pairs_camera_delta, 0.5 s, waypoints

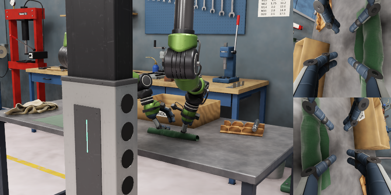R 181 129 1665, 0 52 85, 41 -78 47, 25, tips 0 -23 146, 12 20 147, -12 19 147. L 105 121 1715, 70 60 39, -41 78 -47, 25, tips 0 23 146, 12 -19 147, -12 -20 146. Base. Camera 458, 0 -99 -17

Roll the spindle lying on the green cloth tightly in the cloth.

R: position x=+3 y=+3 z=+3 rotation rx=+0.5 ry=+0.1 rz=-0.3 grip=+3 thumb thumb_x=+0 thumb_y=-3 thumb_z=+1 index index_x=+0 index_y=+0 index_z=+0 middle middle_x=+0 middle_y=+0 middle_z=+0 | L: position x=+2 y=+3 z=+4 rotation rx=+0.3 ry=-0.1 rz=-0.3 grip=+1 thumb thumb_x=+0 thumb_y=+2 thumb_z=+0 index index_x=+0 index_y=+0 index_z=+0 middle middle_x=+0 middle_y=+0 middle_z=+1 | base forward=+0 left=+0 turn_left=+0.0
